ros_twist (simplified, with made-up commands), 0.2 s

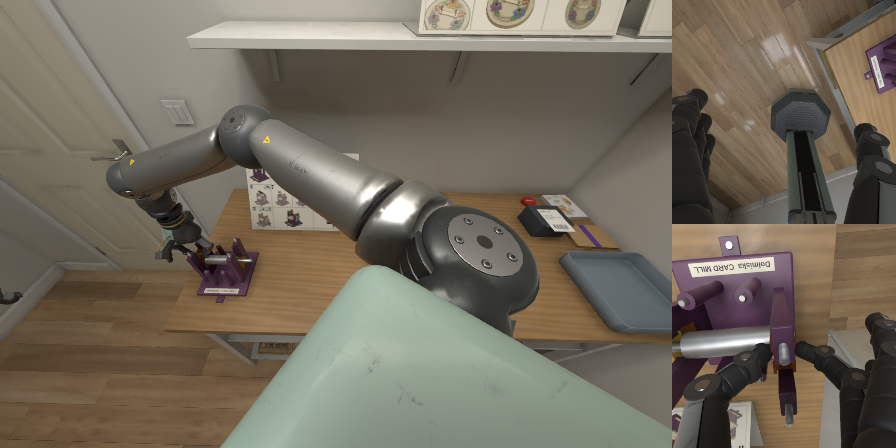R 679 -130 122, 4 2 -100, 81 58 5, 19, tips 0 -20 145, 23 78 145, 0 17 147, -23 85 143. L 594 193 373, 0 0 -100, 0 -100 0, 126, tips 0 76 145, 23 -74 147, 0 -74 147, -23 -74 147. Base. Head -54 48. Camera 104 -63 702, 39 -54 -75, -81 -59 0

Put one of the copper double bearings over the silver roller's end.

right_twist: {linear: {x: 0.000, y: -0.003, z: 0.065}, angular: {x: 0.00, y: 0.00, z: 0.00}}
right_gripper: {position: 0.026}
right_thumb: {thumb_x: 0.000, thumb_y: -0.029, thumb_z: 0.002}
right_index: {index_x: 0.000, index_y: 0.032, index_z: -0.016}
right_middle: {middle_x: 0.000, middle_y: 0.037, middle_z: 0.002}
right_ring: {ring_x: 0.000, ring_y: 0.019, ring_z: -0.010}
left_twist: {linear: {x: 0.000, y: 0.000, z: 0.000}, angular: {x: 0.00, y: 0.00, z: 0.00}}
left_gripper: {position: 0.126}
left_thumb: {thumb_x: 0.000, thumb_y: 0.000, thumb_z: 0.000}
left_index: {index_x: 0.000, index_y: 0.000, index_z: 0.000}
left_middle: {middle_x: 0.000, middle_y: 0.000, middle_z: 0.000}
left_ring: {ring_x: 0.000, ring_y: 0.000, ring_z: 0.000}
cmd_vel: {linear: {x: 0.000, y: 0.000}, angular: {z: 0.00}}
head: {pan: 0.00, tilt: 0.00}
